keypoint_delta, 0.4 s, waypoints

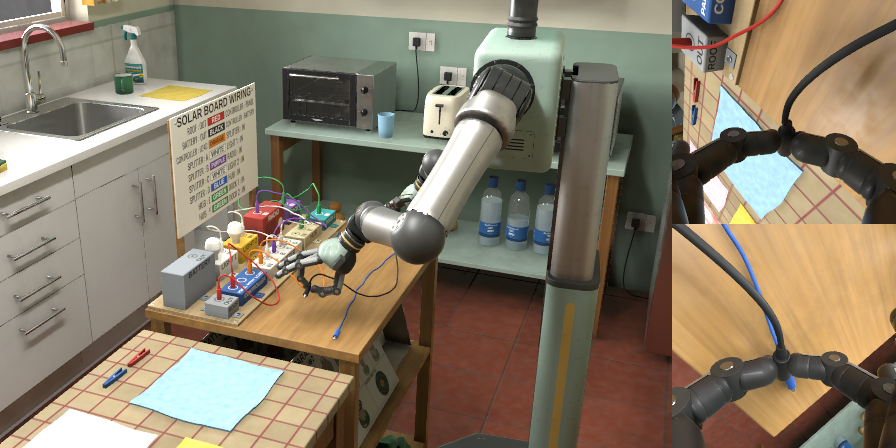R 193 867 2113, -32 91 28, -61 -42 67, 6, tips 0 -14 128, 23 79 145, 0 10 132, -23 78 145. L -62 856 1714, -63 78 3, 78 63 -1, 6, tips 0 14 128, 23 -78 145, 0 -10 131, -23 -78 145. Base. Camera 947, 0 37 93, 100 -1 0

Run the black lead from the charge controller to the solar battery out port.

R463490481457489470467494466t500506496i500500500m500491495r500500500 L425483512486480557496486551t500487492i500499500m500520487r500500500 B500500500
